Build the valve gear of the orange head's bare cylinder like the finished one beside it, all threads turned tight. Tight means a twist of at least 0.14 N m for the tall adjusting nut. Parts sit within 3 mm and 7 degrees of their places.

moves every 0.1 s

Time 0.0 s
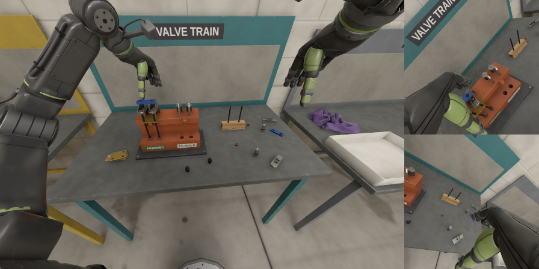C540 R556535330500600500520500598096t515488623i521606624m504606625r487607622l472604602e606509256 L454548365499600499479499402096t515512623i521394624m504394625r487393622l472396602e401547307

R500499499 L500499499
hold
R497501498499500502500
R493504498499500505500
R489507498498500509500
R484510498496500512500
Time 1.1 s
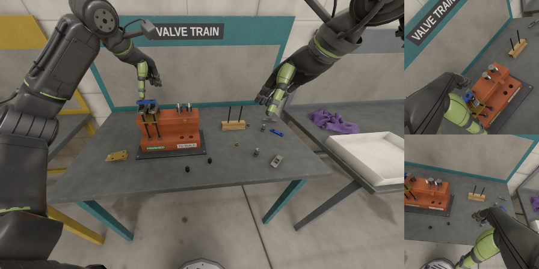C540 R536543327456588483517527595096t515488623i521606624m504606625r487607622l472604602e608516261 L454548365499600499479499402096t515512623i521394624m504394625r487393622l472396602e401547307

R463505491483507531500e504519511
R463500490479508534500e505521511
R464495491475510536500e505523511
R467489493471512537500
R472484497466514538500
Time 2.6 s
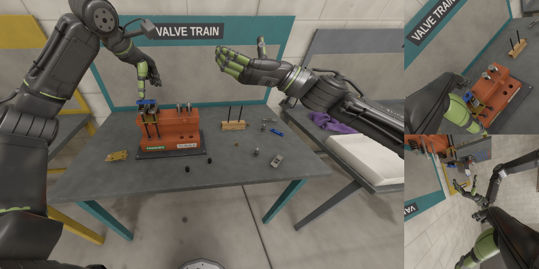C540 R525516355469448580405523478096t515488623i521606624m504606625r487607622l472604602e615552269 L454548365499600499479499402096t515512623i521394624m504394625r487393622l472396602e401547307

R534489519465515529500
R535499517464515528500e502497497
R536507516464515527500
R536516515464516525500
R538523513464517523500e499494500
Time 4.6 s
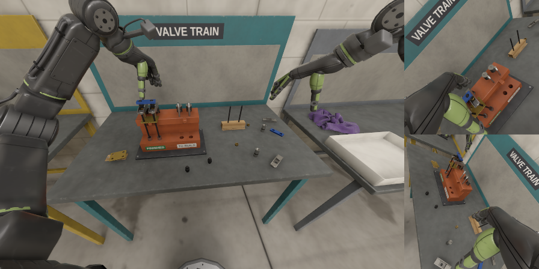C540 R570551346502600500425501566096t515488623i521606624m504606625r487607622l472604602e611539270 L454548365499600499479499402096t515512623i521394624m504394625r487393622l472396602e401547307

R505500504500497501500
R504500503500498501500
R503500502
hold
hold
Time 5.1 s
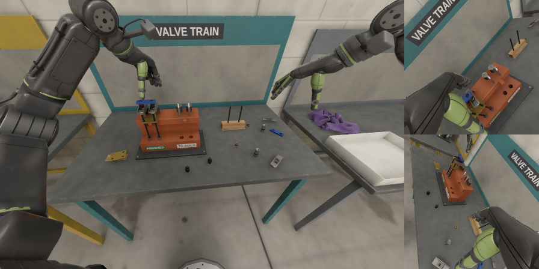C540 R571551348500600500423500563096t515488623i521606624m504606625r487607622l472604602e610539272 L454548364499600499479499402096t515512623i521394624m504394625r487393622l472396602e400547307

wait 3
R501498498
hold
hold
R500499498
hold
hold
Ri499500500m500490500r500497501
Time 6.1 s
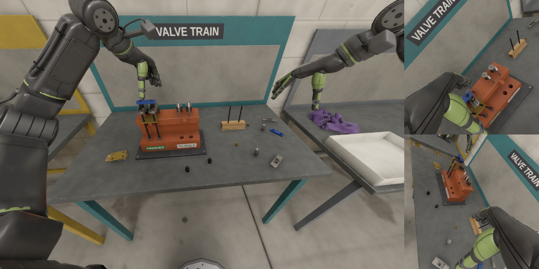C540 R572551347500600500423500564096t515488623i521606624m504606625r487607622l472604602e610539271 L454548364499600499479499402096t515512623i521394624m504394625r487393622l472396602e400547307

Ri497500500m500466493r500476499l501488505
Ri495500500m501445471r501442481l505457504
Ri495500500m502450457r502439455l507437481
Rm502471461r503460449l506449455
Rm501491478l502476457
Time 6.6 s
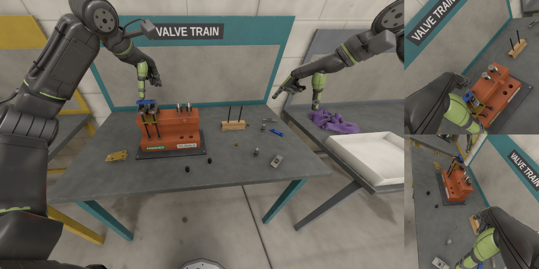C540 R572551347500600500423500564072t515488623i515605624m506544582r490540576l479538576e610539271 L454548364499600499479499402096t515512623i521394624m504394625r487393622l472396602e400547307

Rm501498492r501499487l500498476
Rm500500494l500500494
Rm500500496r500501496l501501496
hold
Rr500500498l501500498
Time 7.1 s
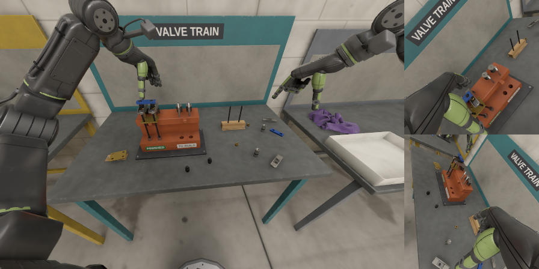C540 R572551347500600500423500564072t515488623i515605624m506544575r490540567l479539560e610539271 L454548364499600499479499402096t515512623i521394624m504394625r487393622l472396602e400547307

Rr500500499l500500499
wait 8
R499505500503498499500t500510502i500484502
R498512501507497497500t500512502i500483502
R497522504513495494500t500512501i500485501
R496532506518493491500t500510500i500489500e515518486
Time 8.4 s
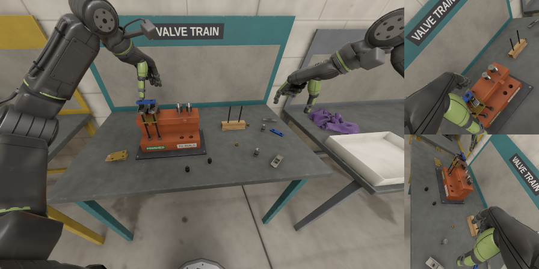C540 R571557349505599510420498560053t515499625i515589626m506544575r490540566l479539560e613543269 L454548364499600499479499402096t515512623i521394624m504394625r487393622l472396602e401547307

R496540507521491489500t500509500i500489500
R496542507522491488500t500510500i500495500
R495544508523490488500t500510500i500496500
R495544509523490488500t500505500i500499500
R496544509523490488500t500506499i501488498m500500499r500500499l500500499
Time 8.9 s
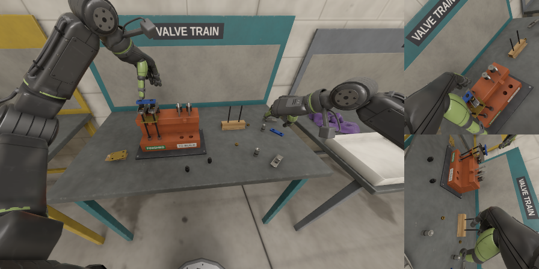C540 R569579356520584550410495543034t515512625i515580626m506544575r490540566l479539560e621556261 L454547365499600499479499402096t515512623i521394624m504394625r487393622l472396602e401547307

R496545509523490489500t500501500i500498500m500500499r499500500l501500500
R497545509523490489500t500503500m500499500l501500500
R497544508522491489500t500501500m500500501r500500501l500500501e501526491
R497537505516494492500e499520495
R497528502509496496500e498515498
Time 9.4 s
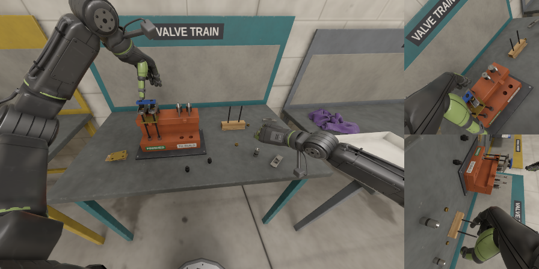C540 R567602362522554581403501526030t515516625i515578626m506543575r490540566l479539560e622571255 L454548365499600499479499402096t515512623i521394624m504394625r487393622l472396602e400547307

R499514500504498498500e498510500
R500503500
R500499499
hold
R500500499t500505500i500494500
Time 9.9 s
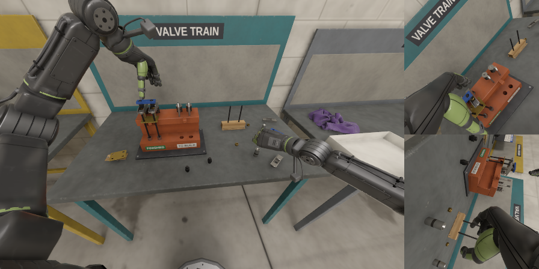C540 R567606362521551583403501524030t515516624i515578626m506544575r490540566l479539560e622573255 L454547365499600499479499402096t515512623i521394624m504394625r487393622l472396602e401547307

R500505499
R499511499t500505500i500494500
R499521500i500496499m500500499
R499529500t500511498i501488497m500500497r500500498l500500498
R499531499499500500500t500503499i500496499m500500499r500500499l500500499
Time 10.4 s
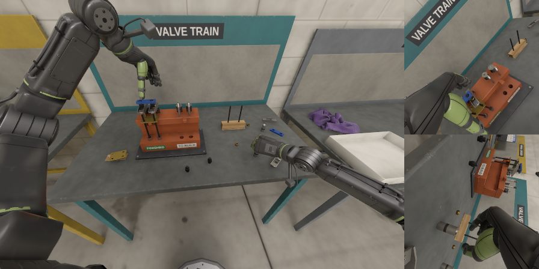C540 R567617362521551583403501524014t515525624i516566624m506544573r490540566l478539559e621578255 L454547365499600499479499402096t515512623i521394624m504394625r487393622l472396602e401547307

R499528499t500509498i500492498m500500498r500500498l500500498
R500521499t500496501i499506502m500500502r500500501l501500501
R500513499
R500505498m500500502
hold
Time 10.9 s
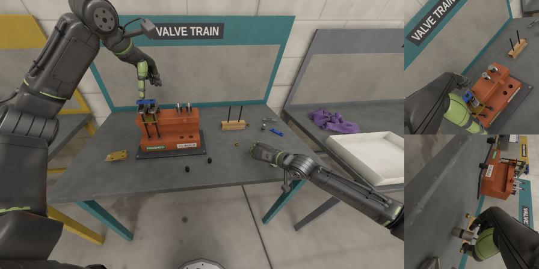C540 R566625362521552583403502524019t515523624i515570626m506543574r490540566l479539560e619583255 L454547365499600499479499402096t515512623i521394624m504394625r487393622l472396602e401547307

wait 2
R499498498t500506500i500493500
R498497498
R499497498i500493500
Rt500504500i501493500
Rt500504500i501493500
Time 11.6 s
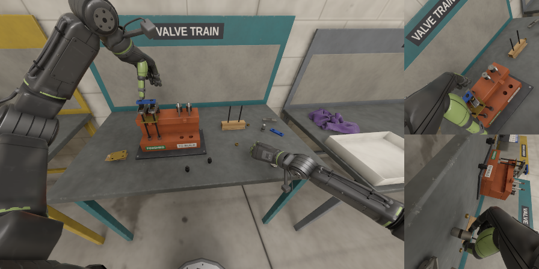C540 R566625362521552583403501524010t515528624i515563626m506543574r490540566l479539560e619583255 L454547365499600499479499402096t515512623i521394624m504394625r487393622l472396602e401547307

Rt499500500i500496499
Rt500505499i500494498m500500499r500500499l500500499
Rt500510497i501491496m500500497r500500497l500500498
Rt501514496i502489496l500500497
Rm500500497r500500497
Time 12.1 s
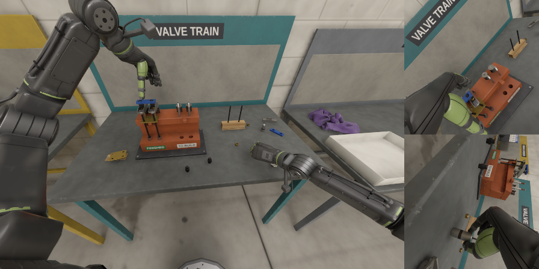C540 R566625362521552583403502524008t515529624i516560625m506544572r490540564l479539558e619583254 L454547365499600499479499402096t515512623i521394624m504394625r487393622l472396602e401547307

Ri502488497m500500497r500500497l501500497
R500496499m500500497r500500497
R499493499m500500497r500500497l501501498
R499488499m500500497r500500497l500500498
R497484499
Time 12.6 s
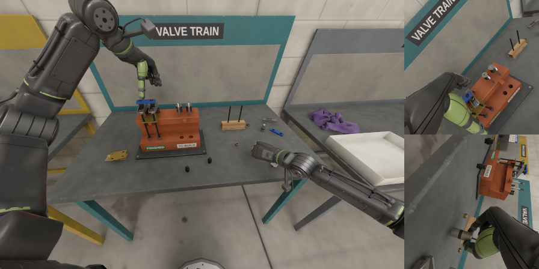C540 R566622362521552583403502524008t515529624i516560626m506544568r491540560l479540554e620581255 L454547365499600499479499402096t515512623i521394624m504394625r487393622l472396602e401547307

R484483499500498500500i502488496m500500497r500501497l500500498
R468485498500495500500
R456487498500493500500m500500497l500501498
R451489499500492500500
R449489499500491501500m500501498r499501499l500501499
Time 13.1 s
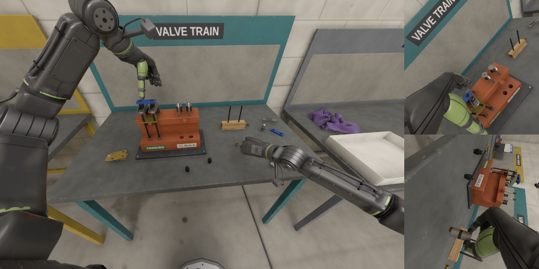C540 R548615362513552584401502515008t515529624i516560626m507544564r491541557l479540552e615581262 L454547365499600499479499402096t515512623i521394624m504394625r487393622l472396602e401547307

R449490498500491500500
R449490498501492500500
R449490498501492500500t502512497r500502499l500501500
R450489498500491501500
R450489498500491500500
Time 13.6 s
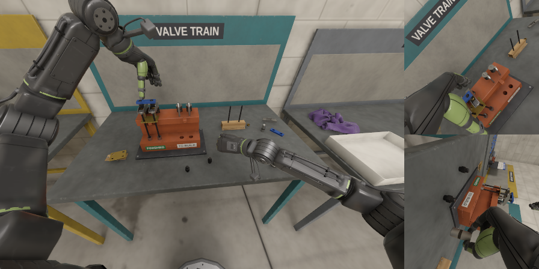C540 R520610362499552586400501499008t516529624i516560626m507545563r490543556l478542551e604582275 L454547365499600499479499402096t515512623i521394624m504394625r487393622l472396602e401547307

R449489498500491500500
R450490498500492500500
R450490498500492501500
R451490498500491501500
R451489498500491500500
